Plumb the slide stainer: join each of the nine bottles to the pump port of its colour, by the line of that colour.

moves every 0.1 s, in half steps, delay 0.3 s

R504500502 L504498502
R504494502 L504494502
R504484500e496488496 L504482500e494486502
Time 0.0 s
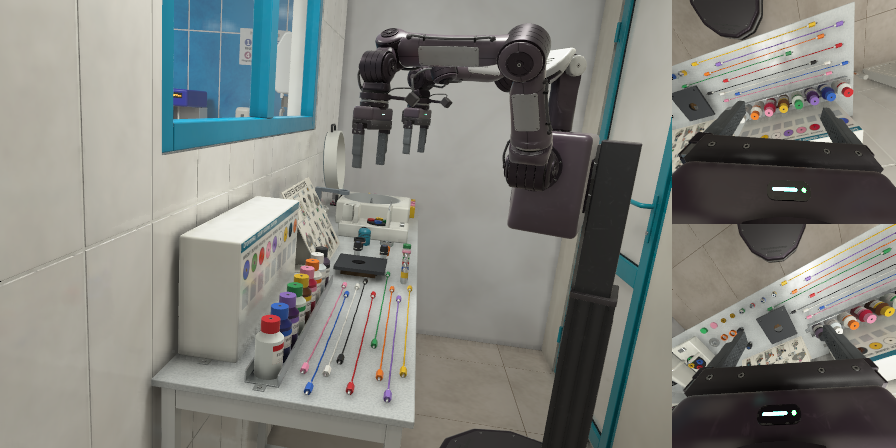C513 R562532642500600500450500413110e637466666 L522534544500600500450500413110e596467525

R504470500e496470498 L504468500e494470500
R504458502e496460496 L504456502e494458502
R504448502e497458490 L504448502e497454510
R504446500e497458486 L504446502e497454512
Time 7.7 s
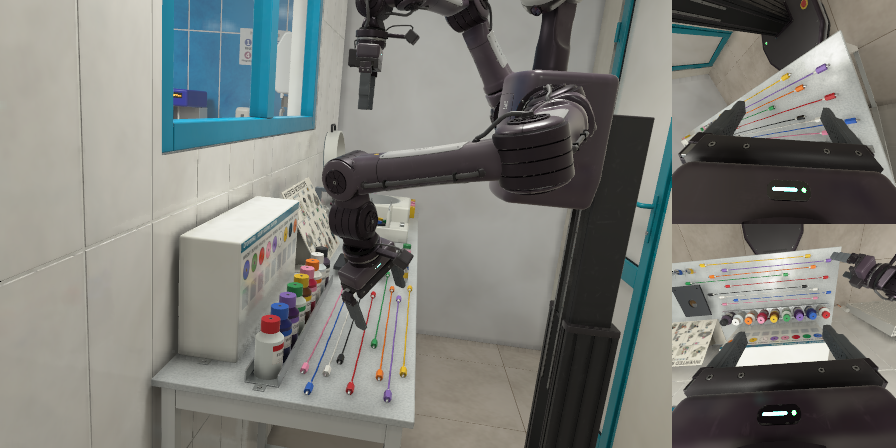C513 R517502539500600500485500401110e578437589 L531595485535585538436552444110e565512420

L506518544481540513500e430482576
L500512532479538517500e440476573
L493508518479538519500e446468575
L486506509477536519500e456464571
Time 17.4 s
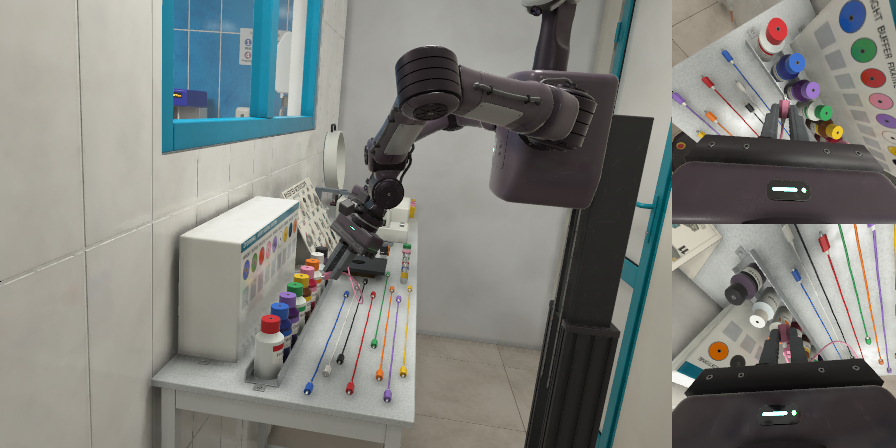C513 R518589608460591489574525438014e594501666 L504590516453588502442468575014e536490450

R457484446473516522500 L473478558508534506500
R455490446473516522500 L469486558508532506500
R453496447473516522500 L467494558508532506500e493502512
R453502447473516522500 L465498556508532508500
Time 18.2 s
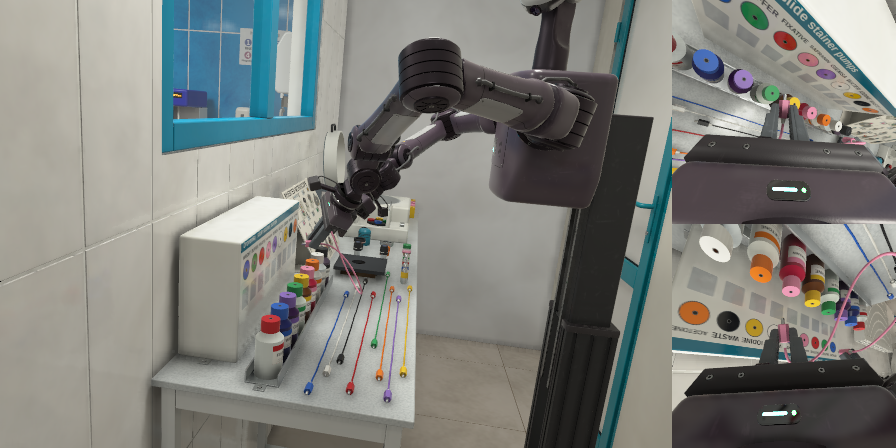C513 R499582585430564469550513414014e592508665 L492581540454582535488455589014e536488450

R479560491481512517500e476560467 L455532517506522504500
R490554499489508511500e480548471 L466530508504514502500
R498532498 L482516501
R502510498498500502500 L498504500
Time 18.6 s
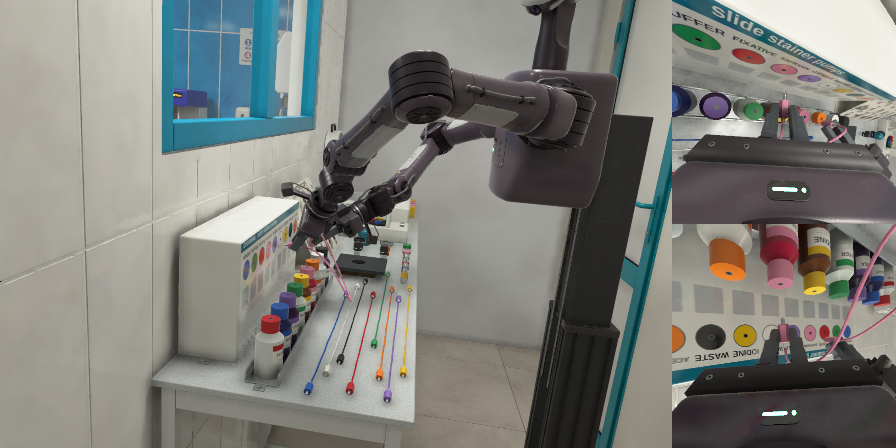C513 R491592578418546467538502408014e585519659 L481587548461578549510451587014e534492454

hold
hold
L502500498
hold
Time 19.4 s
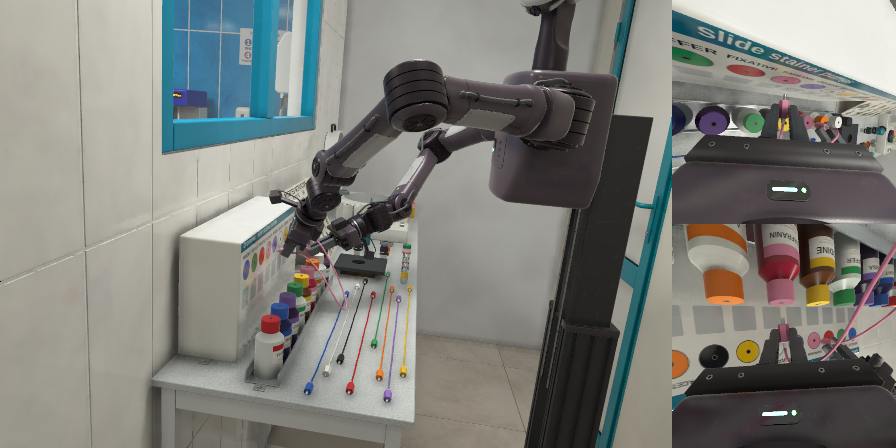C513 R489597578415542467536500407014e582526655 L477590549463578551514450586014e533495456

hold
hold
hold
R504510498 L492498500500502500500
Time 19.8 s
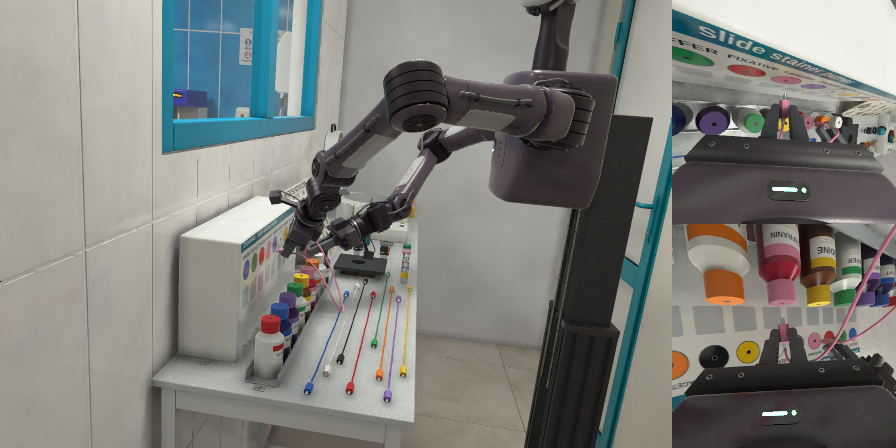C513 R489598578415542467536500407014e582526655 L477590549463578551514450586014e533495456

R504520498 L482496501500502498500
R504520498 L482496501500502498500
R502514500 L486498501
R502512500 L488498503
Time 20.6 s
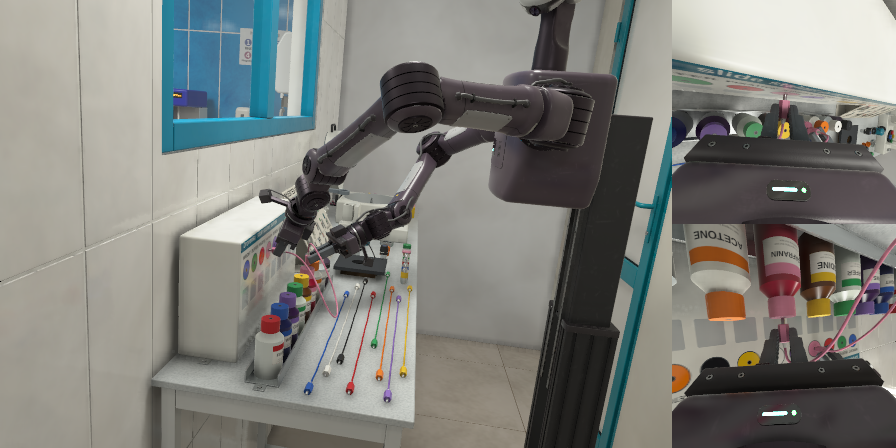C513 R489603578415542467536500407014e582529654 L472590549465578552515450585014e532496458

R512554507505500488500 L490502501
R512556507
hold
R512550507
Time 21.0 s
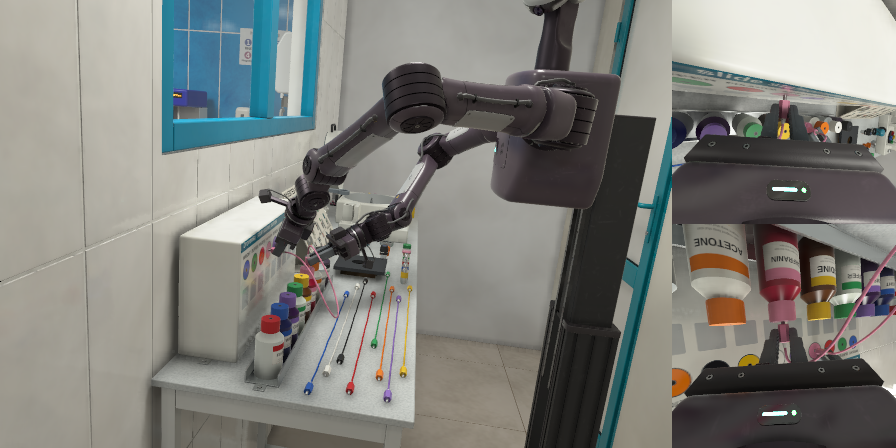C513 R489605578415542467535499406014e581530652 L472590550464578552515450585014e531496460

R510546507e492498496 L488500501
R506534506505500488500 L478498501500498502500
R500520504504500492500 L466494500500496506500
R494512502502500496500 L454492501500492508500
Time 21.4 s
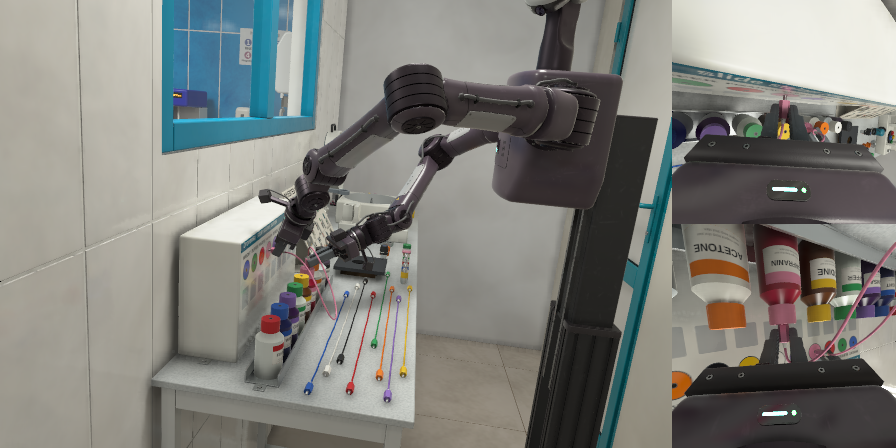C513 R489605578415541467535499406014e581531652 L472590550464578552515450585014e531497460

R490506503 L444488501503490510500
L448488501
R490504503500500498500 L448488499e497498510
Le497498510
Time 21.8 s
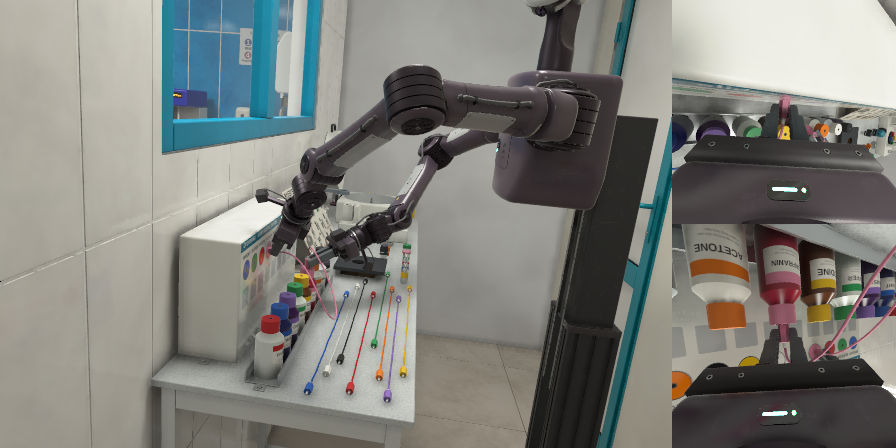C513 R489605578415542467535499407014e581531652 L470590550465578551514450586014e531497461

R492504500 L452490499
R496502500 L468492500503494510500
R500500500 L484494499500498506500
R502496500500500502500 L498496498500500504500
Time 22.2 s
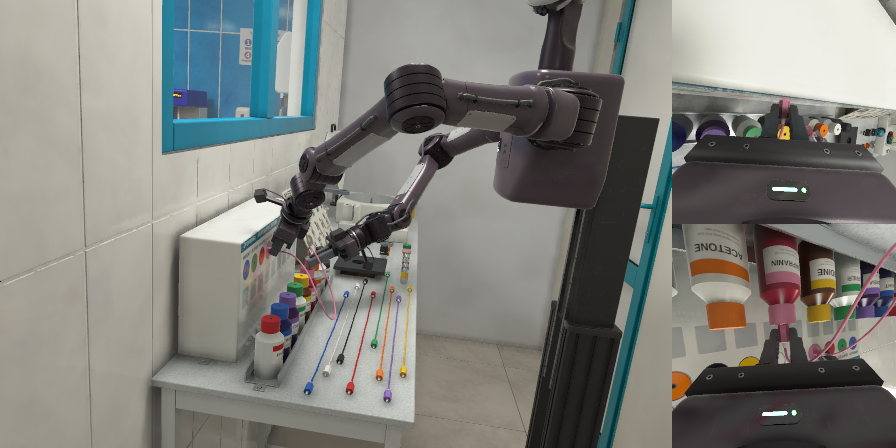C513 R489605578415542467536499407014e580530652 L470590550465579551514450586014e531497462

R504492498 L506498498500500504500
L508498498
hold
hold
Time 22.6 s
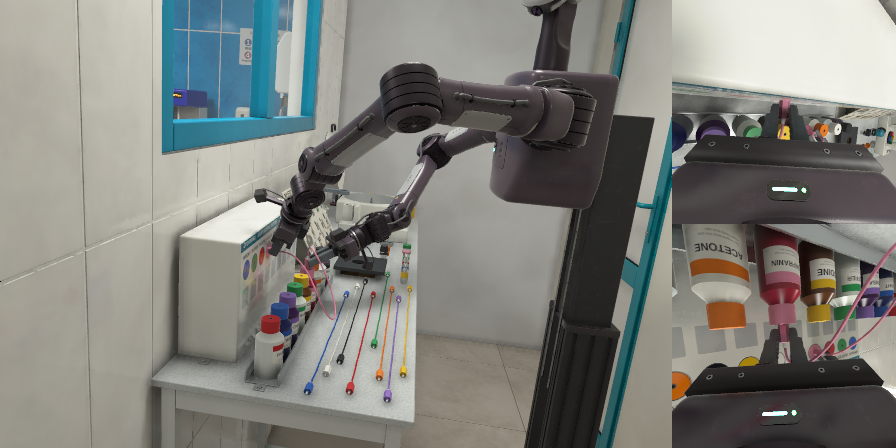C513 R489605578416542467536499407014e581530652 L470590550465578551514450586014e531496461

R502492500500500502517 L508498498500502500517
hold
L508498498
hold
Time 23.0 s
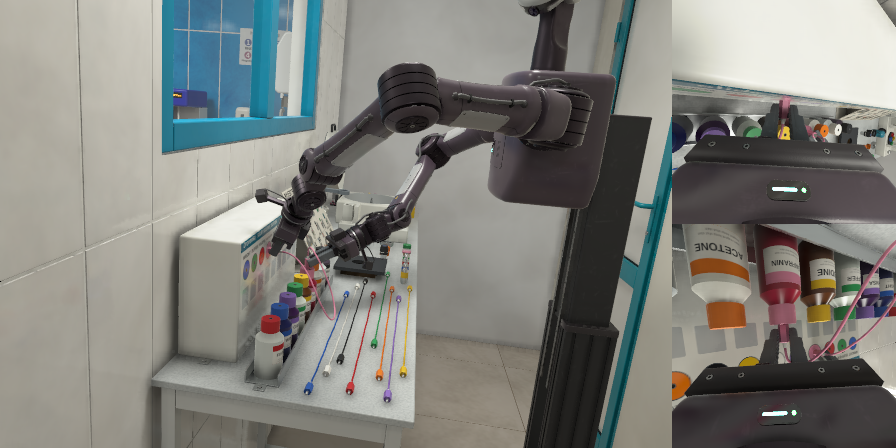C513 R489605578416542467536499407014e581530653 L470590550464578551514450586014e531496459

hold
hold
hold
R502502498
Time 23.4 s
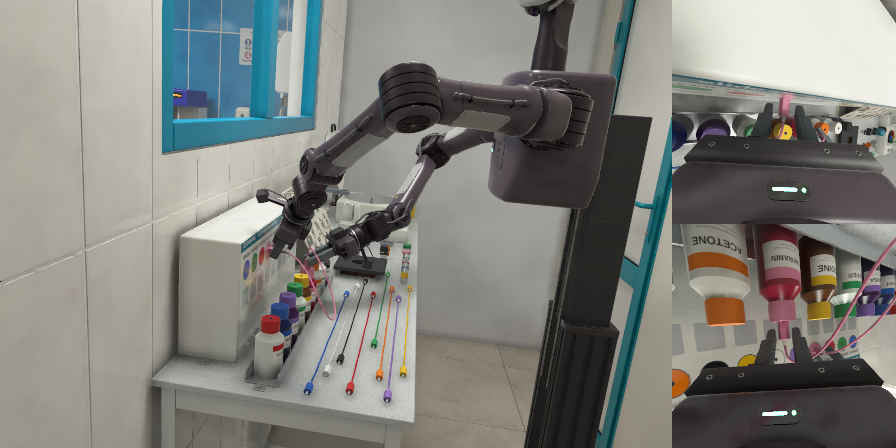C513 R489604578415541467536499407030e582530653 L471590550465578552515450585031e532496459

R514494503 L506490494
R539482512 L515470481500498500500
R557474519504498498500e530472530 L526454470498490498500
R565470520514492491500e532454536 L542450464494480496500
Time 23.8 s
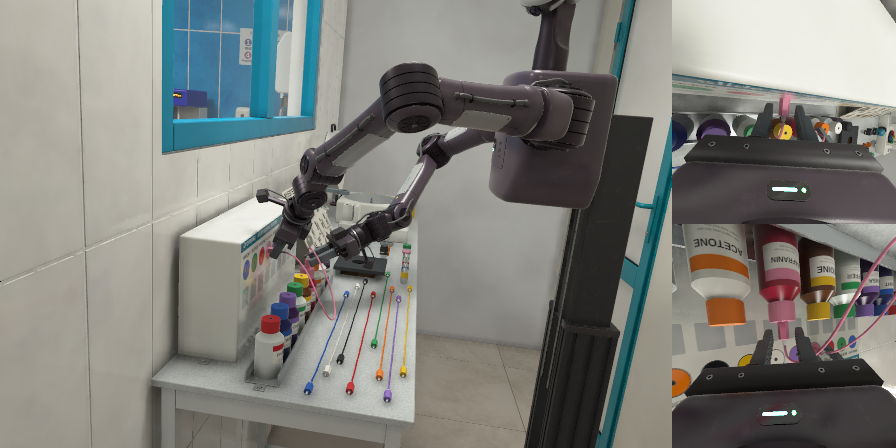C513 R490604578415542467536499407031e582530653 L471590549465578552515450585031e532496459

R557470521521488485500 L554458461492472494500e517464475
R547478517523486481500 L562474464492470492500e513470483
R539482514525484479500 L566488470490470493500
R537484514527482478500 L569496472490468493500
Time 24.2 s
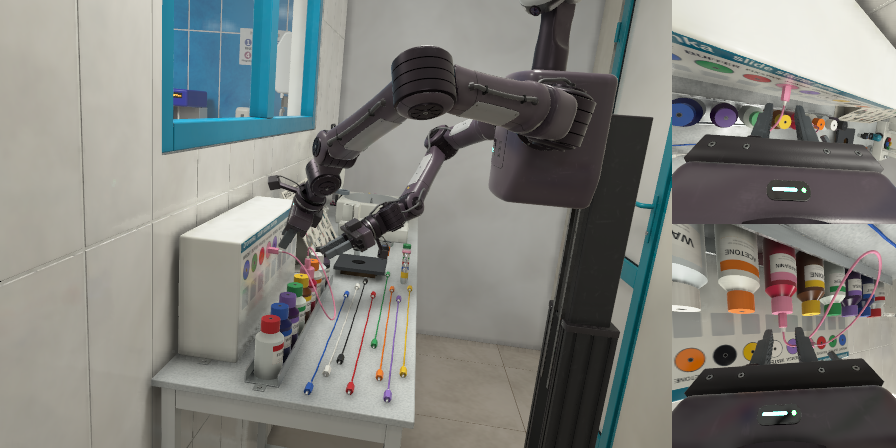C513 R501598582419548467539504408031e588523660 L478581543461580545505453588031e535490452

R537486514527482478500 L573502472490468493500
R539486516525484477500 L575502472490470493500
R541490518525484477492 L572506468490470493492e491488523
R541494518527484478500 L564512460492468492500e491490523
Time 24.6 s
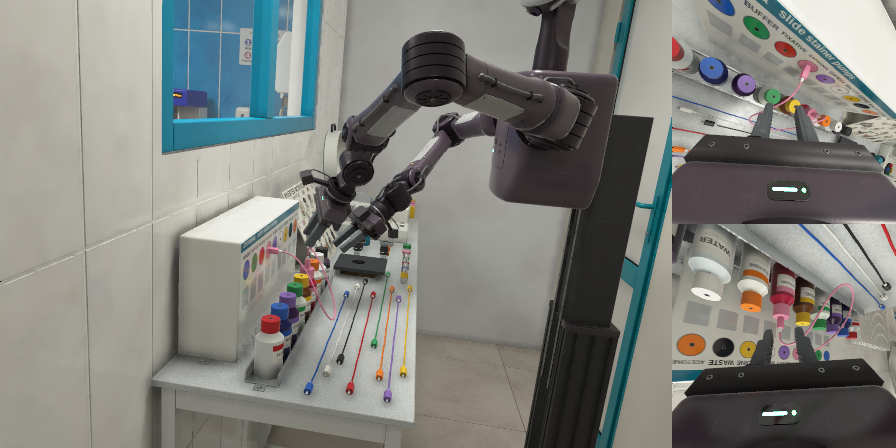C513 R510595586431566469552514416031e594513665 L492578536457585530481459589031e537485449

R541498518527484478500 L557518453492468492500
R539504518527484478500 L547524445490468493500
R537512518525484479500 L537530440490470493500
R533518518525484479500 L526534434490470493500
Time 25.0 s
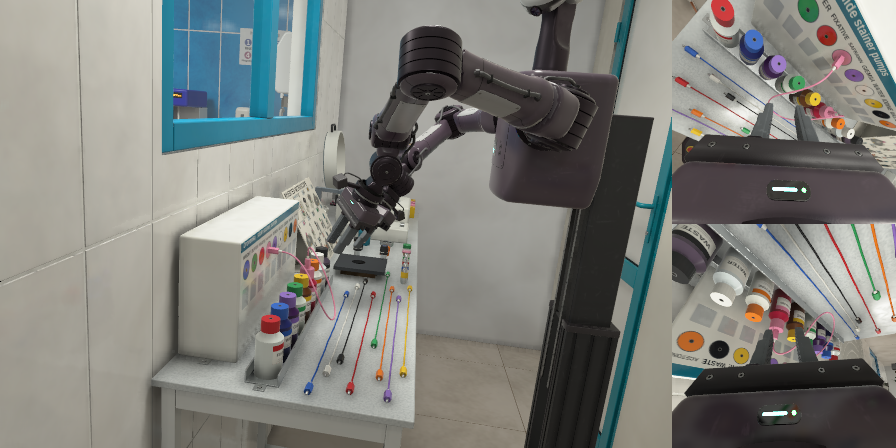C513 R519593590447581475564520426026e595507666 L507580529456589514459467585031e536483453

R529524518527484478500 L518538433490468493500
R525530519527484478500e442492473 L510540433492468492500
R517534517527484478500 L504540434492470492500
R511536515527484478500 L502540436490470493500
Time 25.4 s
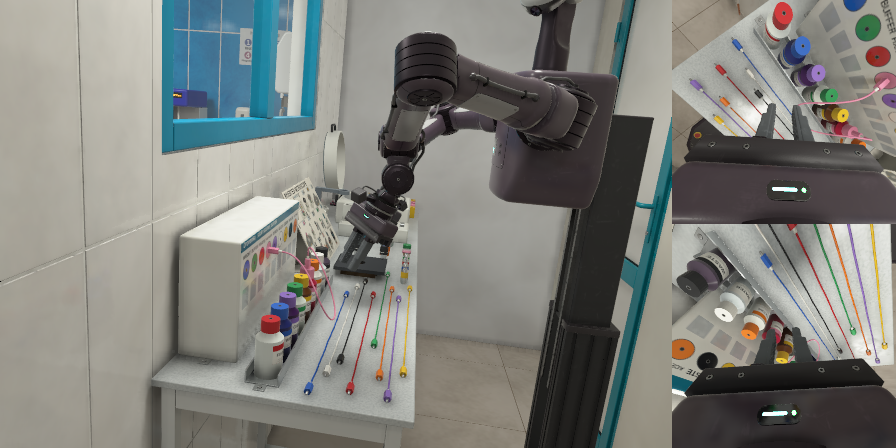C513 R526596595463592486576522439023e590504665 L514587515460592497438476575023e535485454

R505538516525484479500 L500542436490468495500e496516504
R499538516525484479500 L497544440492468494500
R495538516525484479500 L489548447492470492500
R491538515527484480500 L485554451490470493500
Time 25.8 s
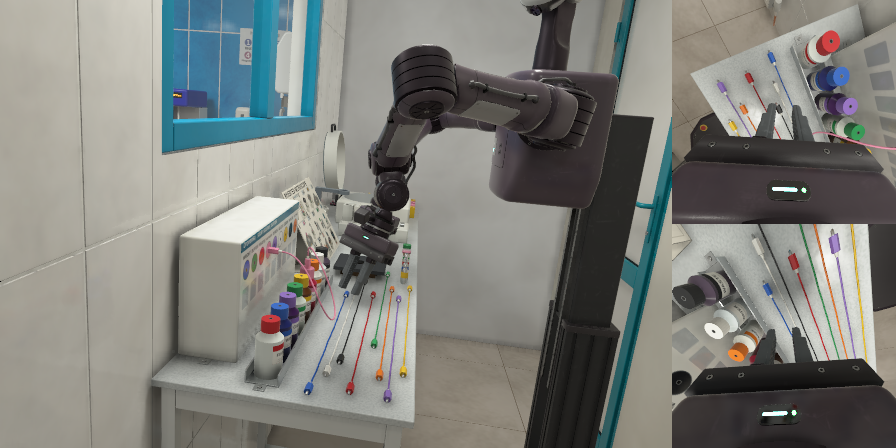C513 R529604599479598502586519453023e577504658 L514596501468593482421484559023e535490453

R487536513527484480500 L478556459490470495500
R485536513525484479500 L472558468492470494500
R483536513525484479500e447520417 L467558476492470492500
R479538513525484481500 L461560482492470494500
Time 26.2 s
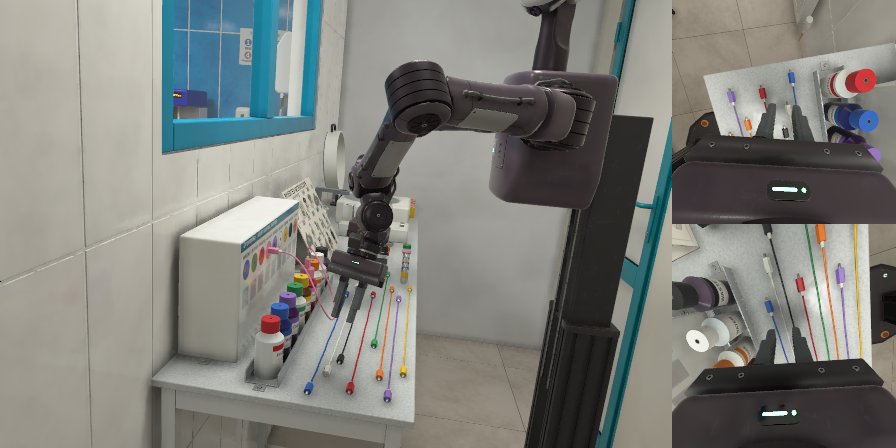C513 R527613602494598520594513468023e564506646 L511608490479592468408492540023e533496454

R475540513521486485500 L459556490494478496500
R471542514514492491500 L466544496496490498500
R479532511 L478528499
R492512506
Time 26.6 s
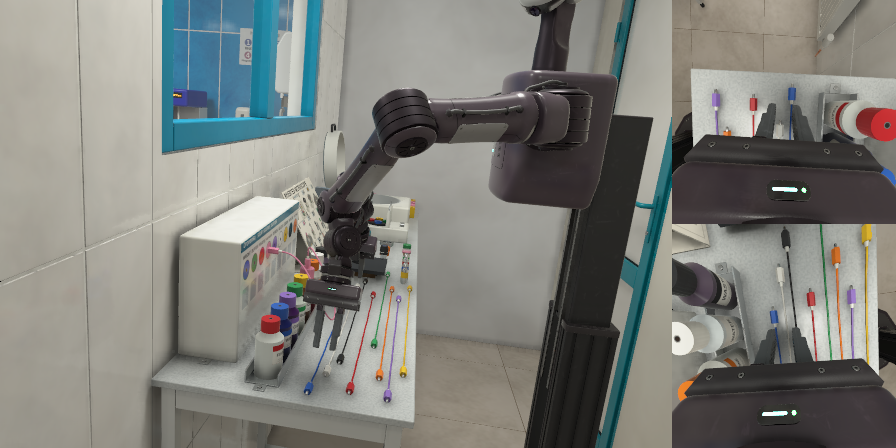C513 R522622605506592539598501482023e551513625 L502623484492591459401499517023e530508465

L502498500
hold
R502498500500500500500
R500500500 L500500500
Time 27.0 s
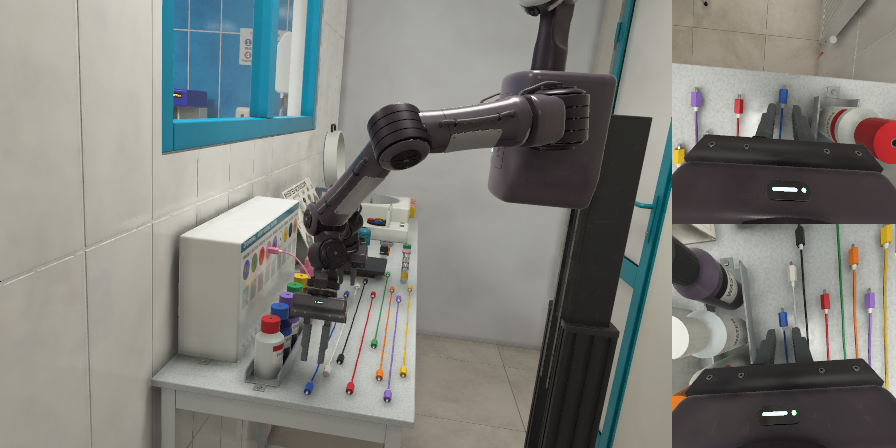C513 R518627607507591541599500483023e550516620 L499627484493590458401500516023e530512468

hold
hold
hold
hold
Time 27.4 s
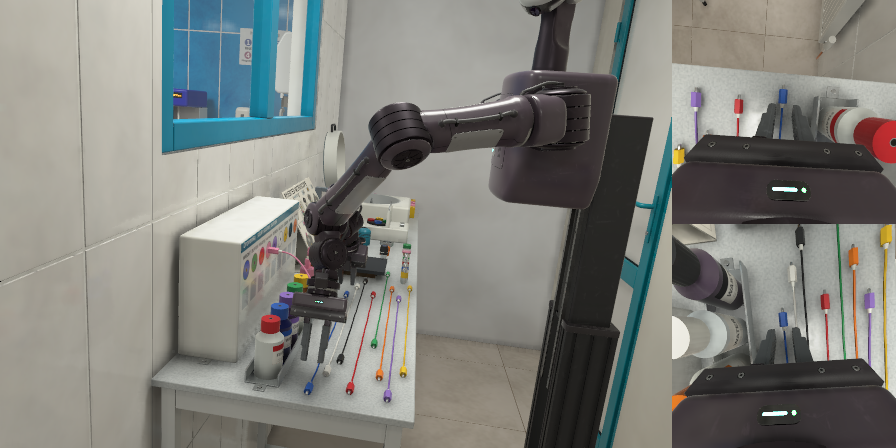C513 R518627607507591541599500483023e550516620 L498627484493590458401500516023e530511468

R504496502 L504494502
hold
R504498502 L504496502
hold
hold
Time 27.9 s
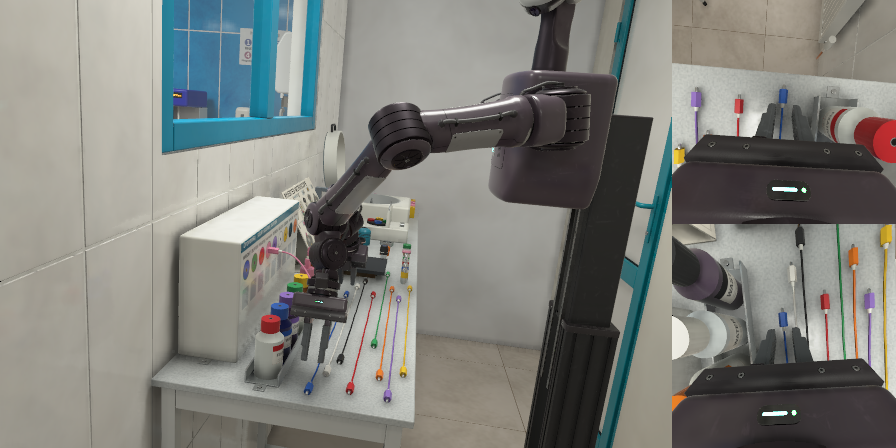C513 R519627607507591541599500483023e550516620 L499627484493590458401500516023e530511468

R502516508500498500500 L502516492
R503532516 L499534482
R505540520 L499542478e508538500
R505540518 L499540480e512542495
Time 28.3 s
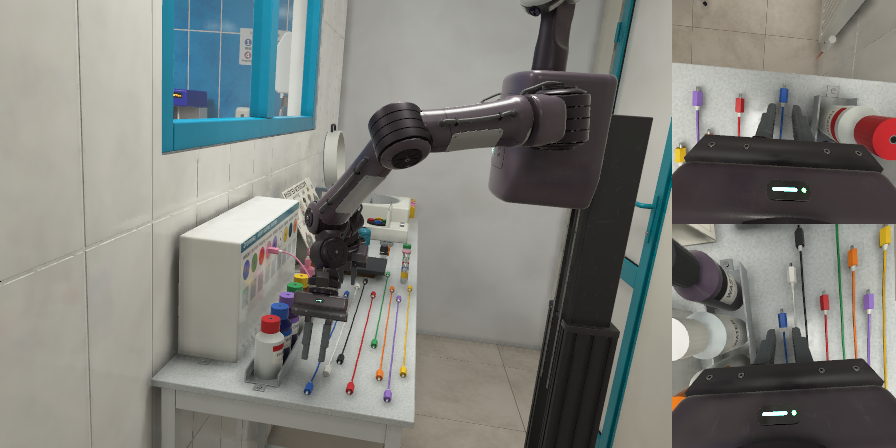C513 R519627607507591541599500483023e551516621 L499626484493590458401500516023e530511468

R505534516500498500500 L501532482e512534493
R505524512 L501522488e508526500
R504512508 L502512494e504518504
R504504504 L502506498
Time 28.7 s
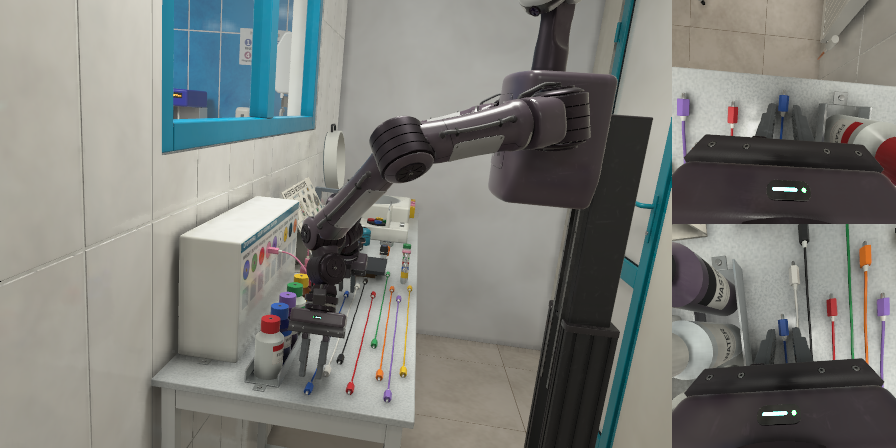C513 R519635611507591541599500484023e552521620 L498635480493590458401500516023e532518467

hold
R502504504
R502504504500500502477 L502498502500500500477
hold
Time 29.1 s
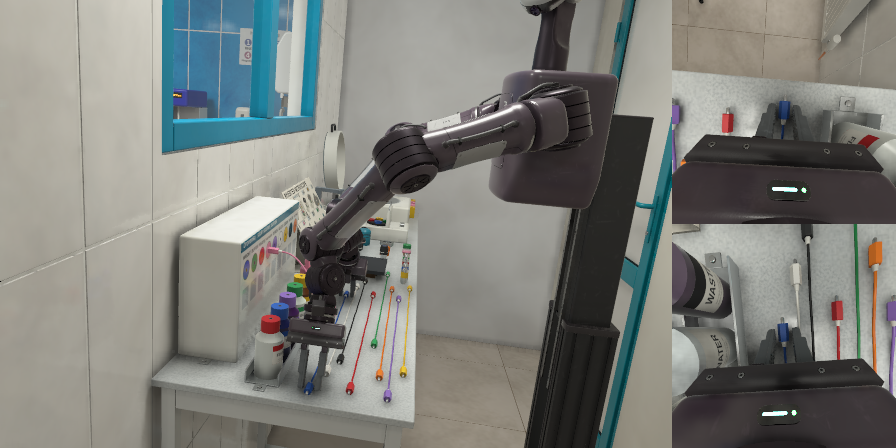C513 R519638612507591542599500485023e552523619 L498639478493590458401500516023e533522466

hold
hold
hold
hold
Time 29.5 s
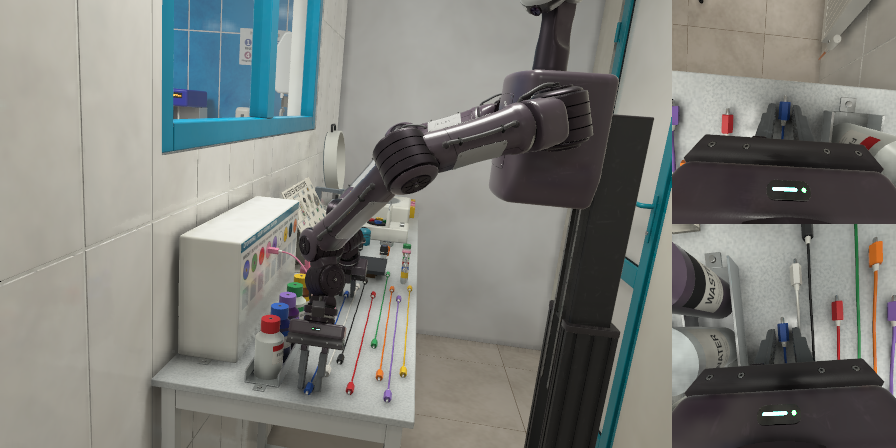C513 R519638612507591542599500485023e552523619 L498639478493591458401500516023e533522466

hold
hold
R508474500 L506474504
R518446493496502502500 L513450509500502500500
R535426484488508509500 L527438515502514502500
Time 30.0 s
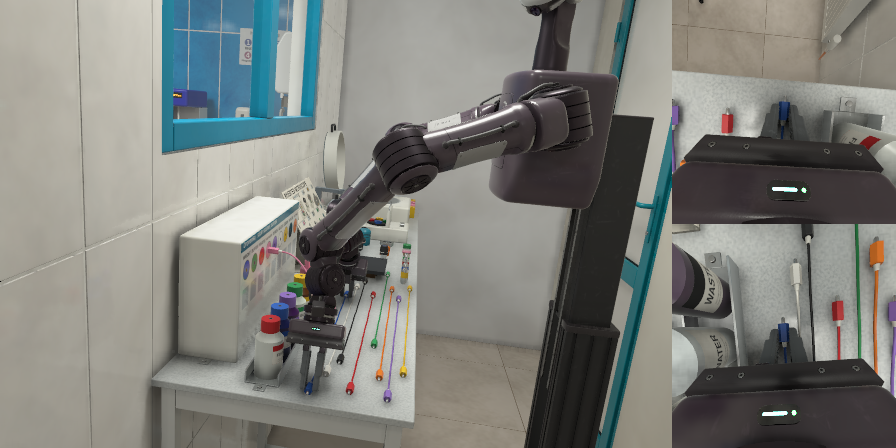C513 R519638612506591542599500485014e552523620 L498639478493591458401500516014e533522467

R551418475479512513500e529440585 L541438518506526504500
R546414461473514518500 L545442519506530506500
R531416444473514520500 L543448520506532506500
R506422432473514520500 L533448516506532504500
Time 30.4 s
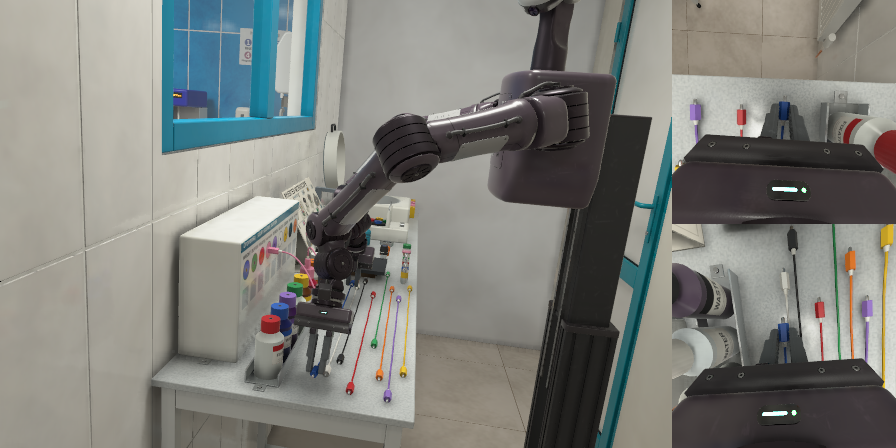C513 R526624609502594533598505480014e556512634 L503627481487591461404498526014e533513458

R486426423471516520500 L521442515508532504500e516456461
R475430419471516518500 L509438512508534504500
R471432417471514520500e506482508 L503436510506534506500
R471434417471514520500e502482502 L499434510506532506500e537476448
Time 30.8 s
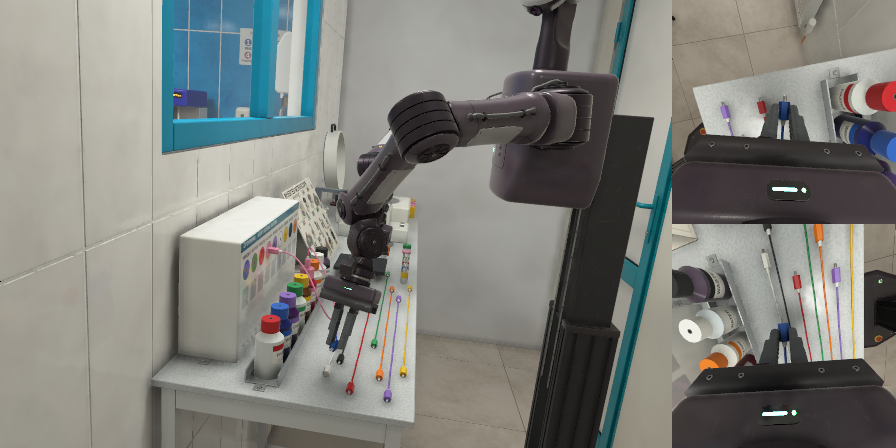C513 R529609597491598516594513469014e562506643 L510617485476592469412493546014e536507450

R471438417471514520500e498488500 L494434508506532506500e543488440
R469444416471516520500 L488436507506532506500
R461448412471516522500 L480436509508534506500
R457458410473514522500 L475440515508534504500
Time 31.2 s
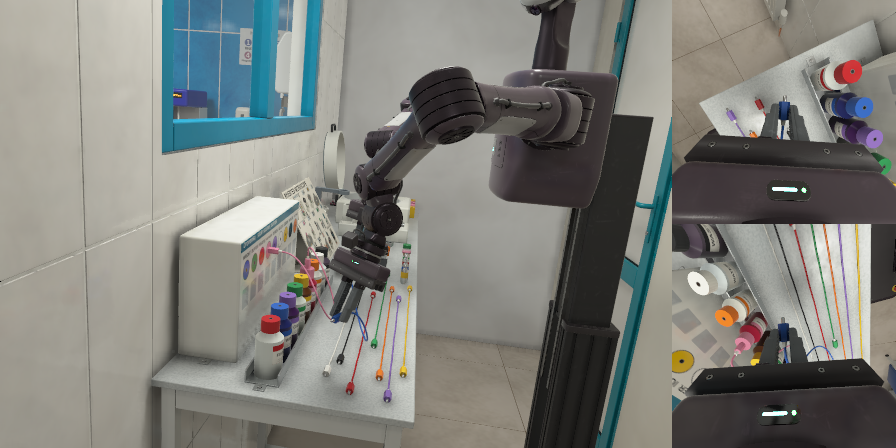C513 R522594579478597496587518455014e563501646 L510602487467592482426487566014e542498439

R453468409471514522500 L471444520506532504500
R449478409471514522500e478522471 L465452524506532506500
R447486411471514522500e478526463 L460462532508534506500
R447494411471516520500e478534459 L454472537508534506500
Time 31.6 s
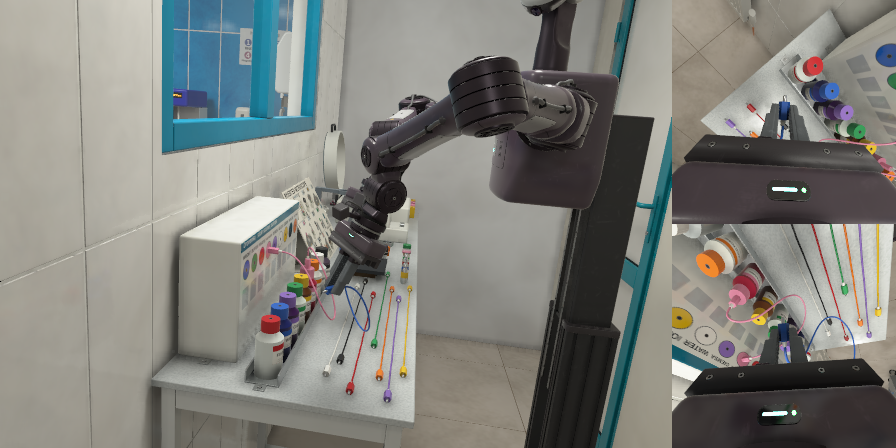C513 R512583556460589478577520439014e560504642 L504588490460592498448479583014e554494427

R447498409471516520500e478540457 L450484539506534506500
R445500409471514522500e479540451 L450492539506532506500
R443500411471514524500e481542445 L450498539508532506500
R443502413471514524500e483542439 L448506537508534506500
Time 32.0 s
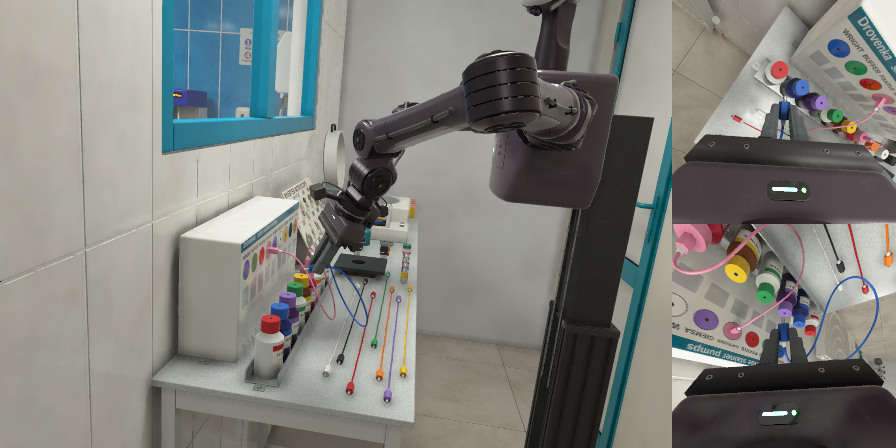C513 R499581536444575466566516427014e555510632 L493582497458590514472473592014e556492426

R447510415471514522500e484542431 L448514533506534506500
R450536431473514520500e488544425 L447520527506532508500
R455562452475514519500e496550424 L449528523508530506500
R471566478481510517500e505546442 L455530517506522504500
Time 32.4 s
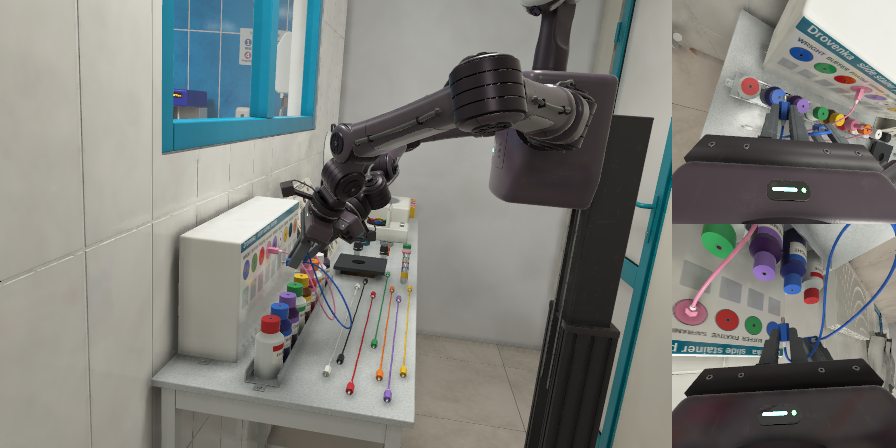C513 R488582518431559459557510418014e552517623 L483583504460587527494468594014e553493428

R486556497489504511500e508538461 L465526512502514504500
R496534506 L482514507
hold
hold
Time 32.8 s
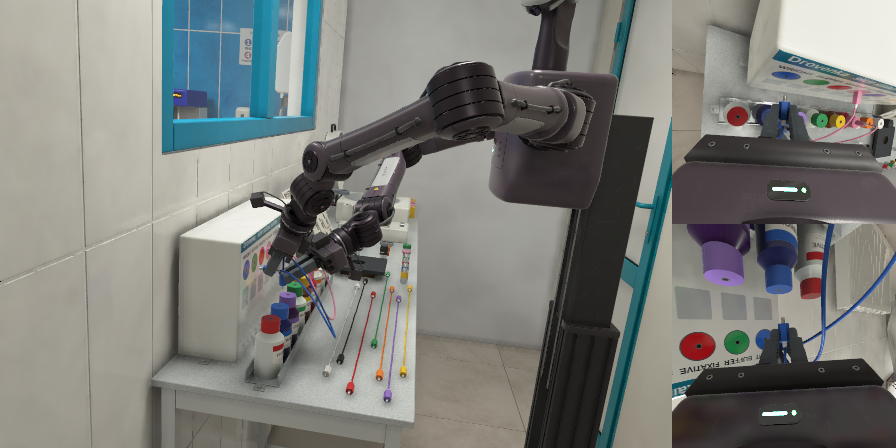C513 R479594509421544457548502413014e551527608 L471589508463584539514464592014e547496434

R504498500
hold
hold
L500500502
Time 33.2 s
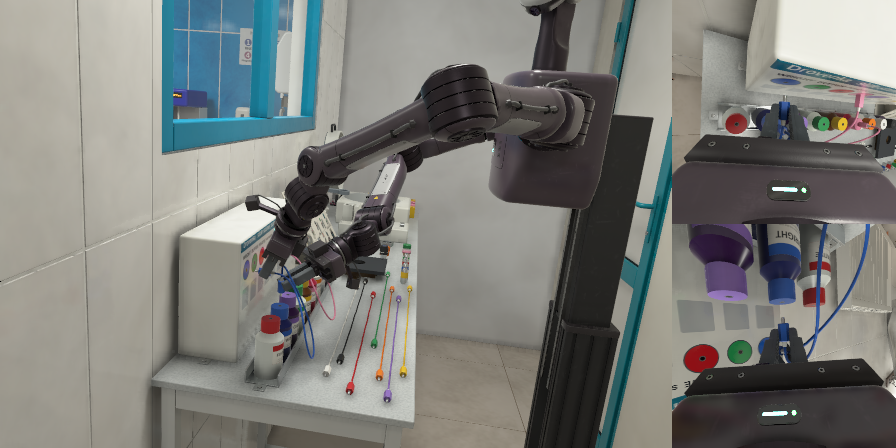C513 R479597509420542457549502413014e551529607 L470590508463584539515464592014e545497435

R502500502
hold
R502498502
hold
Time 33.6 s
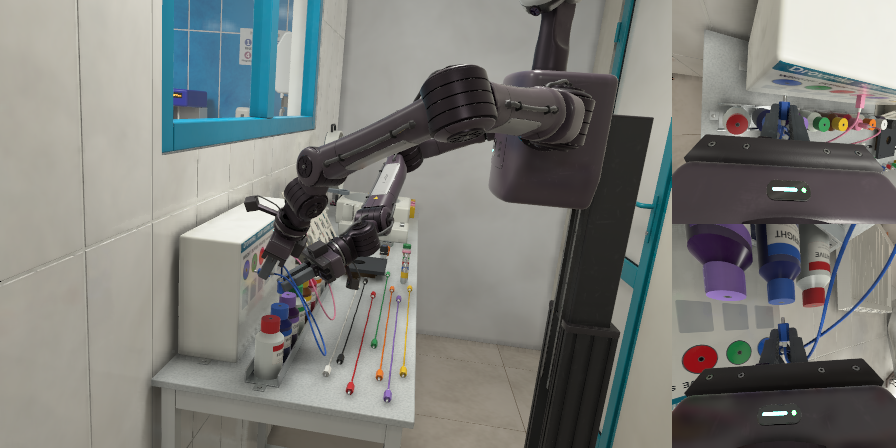C513 R478597509421542457549502413014e551529606 L469591508463584539515464592014e545497436

hold
hold
L502498502
hold
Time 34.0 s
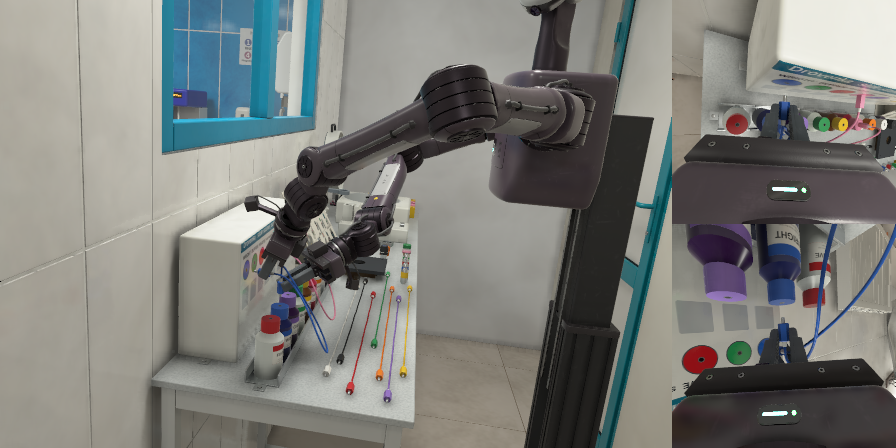C513 R478597509421542457549502413014e551529606 L470591508463584539515464592014e545497436

hold
hold
hold
hold
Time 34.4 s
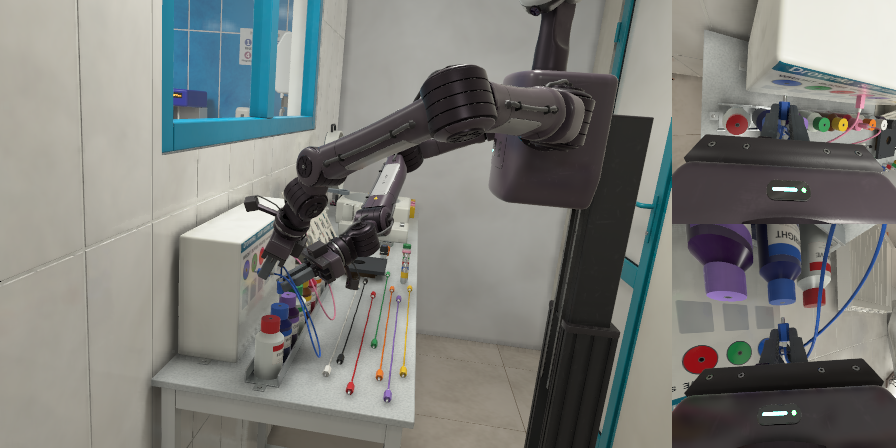C513 R478597509421542457549502413014e551529606 L469591508463584539515464592014e545497436

hold
hold
hold
hold
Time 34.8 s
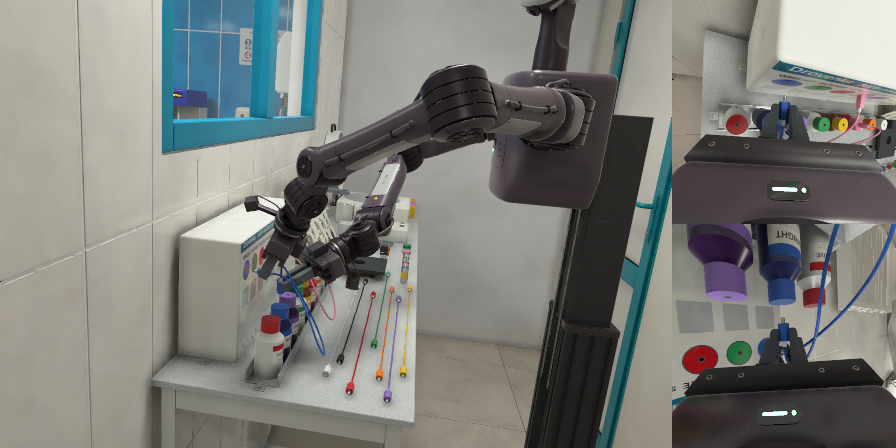C513 R478597509421542457549502413014e551529606 L470591508463584539515464592014e545497436

hold
hold
hold
hold
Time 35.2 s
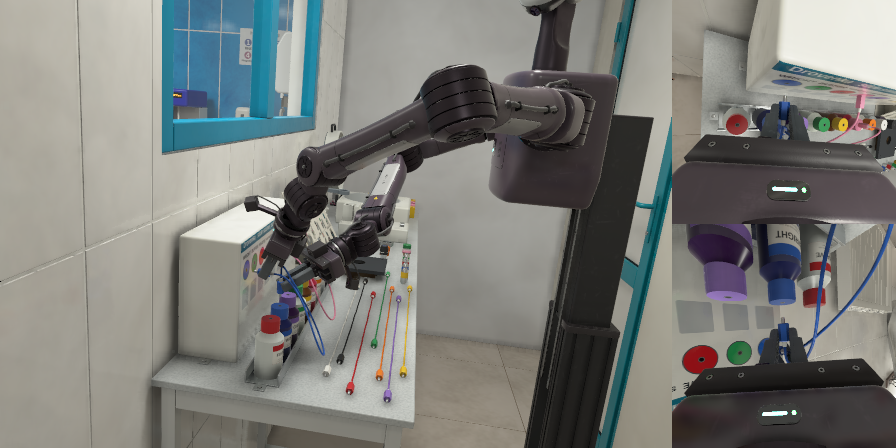C513 R478597509421542457549502413014e551529606 L470591508463584539515464592014e545497436

hold
R504500502 L502498502
R504510502 L494498504502502500500
R504518502498500500500 L486498505
R504518502 L484498505
R504516502 L486498505
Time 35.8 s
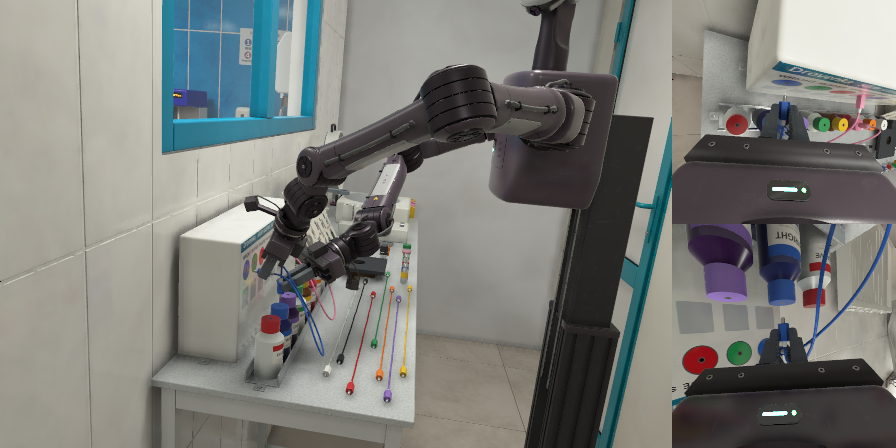C513 R478598509421543457549502413014e552530606 L469591508463584540515463592014e545497436

R502514504 L490498505
R502512504 L492496502
R504520504502500496500 L494498502
R504532506506500494500e501508486 L492500502
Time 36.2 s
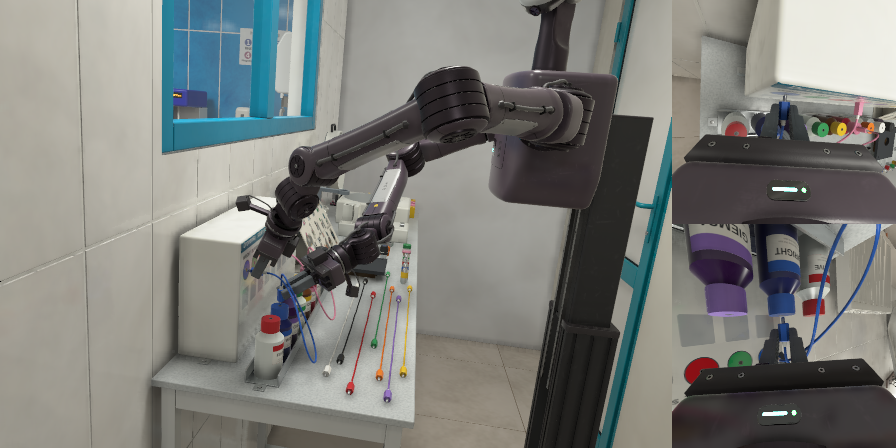C513 R478602509420542456549501413014e552532604 L465591509464584540516463592014e543497438

R504542508508500492500e503508484 L490502501
R505552510507500490500e505514486
R505554510 L488502501
R505552510
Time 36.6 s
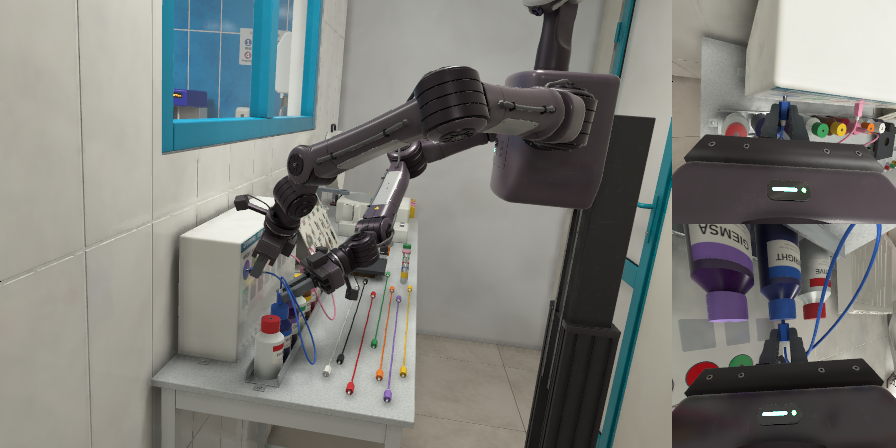C513 R478603509420542457548501412014e553533603 L465591509464584540516463592014e542498439

L490502501
R505544510 L488502501
R502532508508500492500 L478498503500498504500
R498518506504500494500 L466494506500496506500
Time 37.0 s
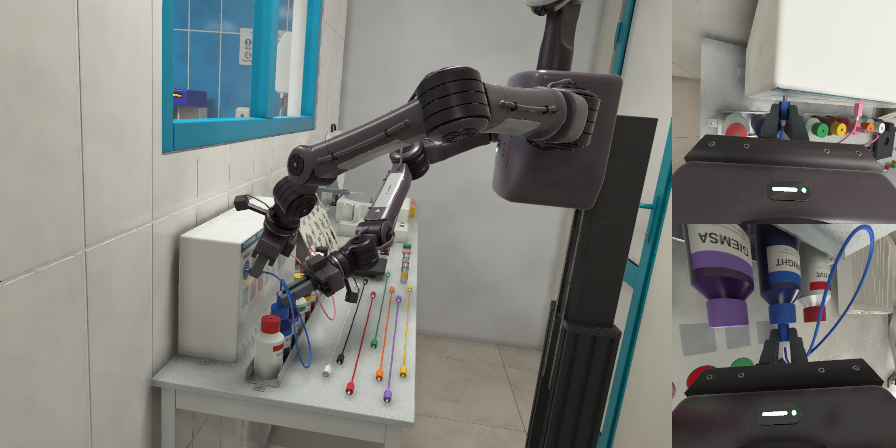C513 R478605509420541456548500412014e553534602 L465591509464584540516463591014e542498440

R494512506504500496500 L456490506500496508500
R492506504502500498500 L446488509503496510500e487496519
R490506505 L444488509503494512500
hold
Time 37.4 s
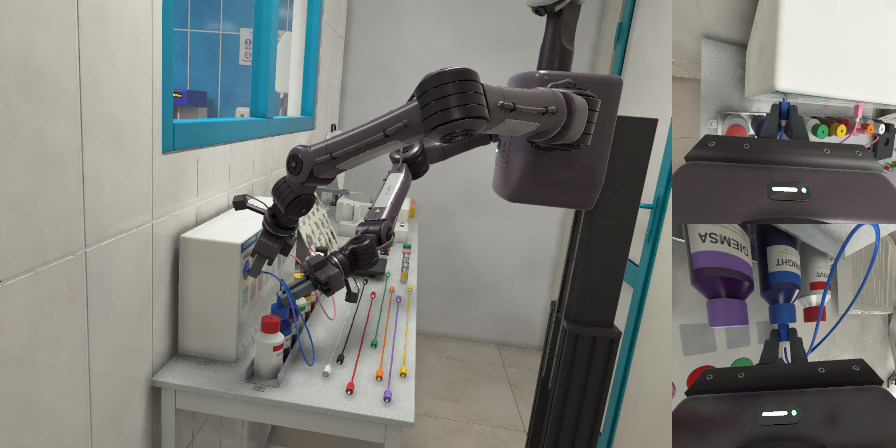C513 R478605509420542457548500412014e553534602 L464591509465584540516463592014e541498441

hold
R492504504 L456488506
R496502504 L470490504503496510500
R500500502 L486494503500498506500
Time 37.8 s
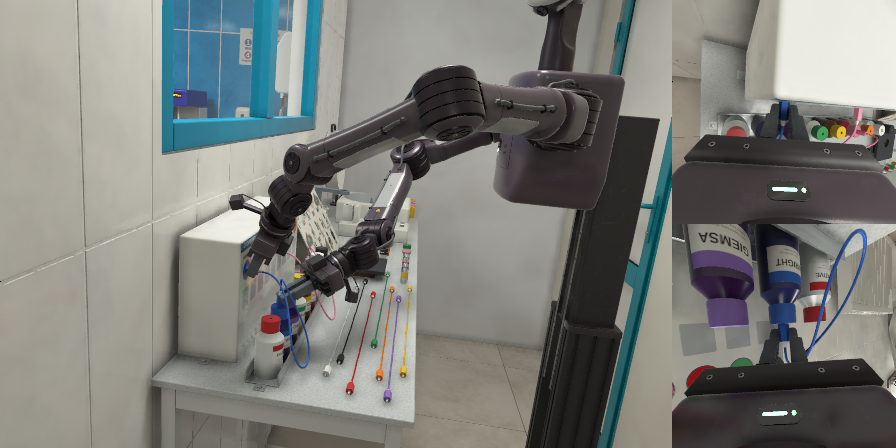C513 R478605509420542456548500412014e553534602 L463591509465585540515463592014e540498442

R504496502500500500500 L498496502500500504500
R506492502500500502500 L506498502
L508498502500500502500
hold
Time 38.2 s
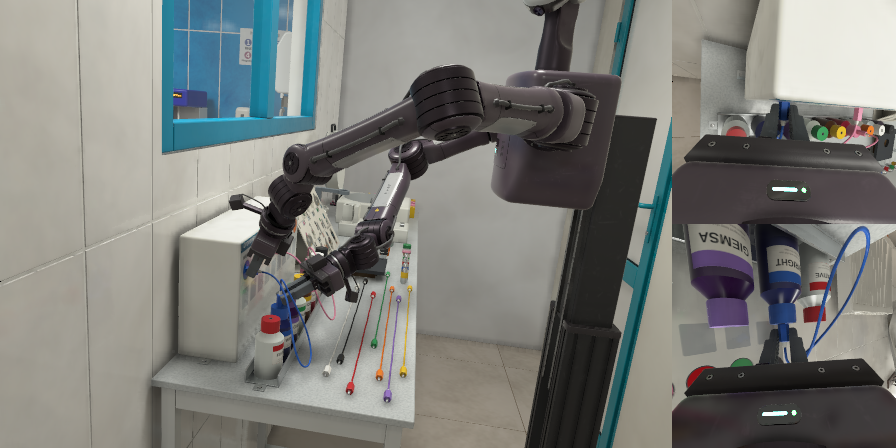C513 R478605509420542456548500412014e553534603 L463591509465585540515463592014e541497441

hold
R504492502500500502517 L506498502500500502517
hold
hold
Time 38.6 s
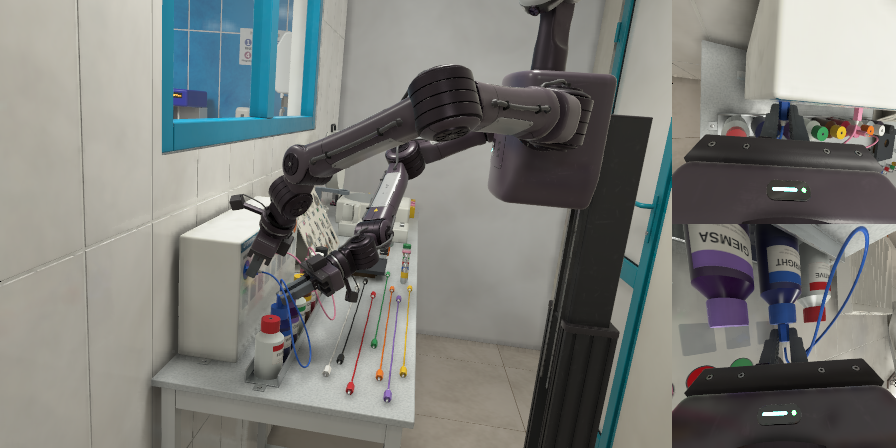C513 R478605509420542456548500412014e553533604 L463591509464584540516463592014e542497440

hold
hold
hold
R504498504 L502496500
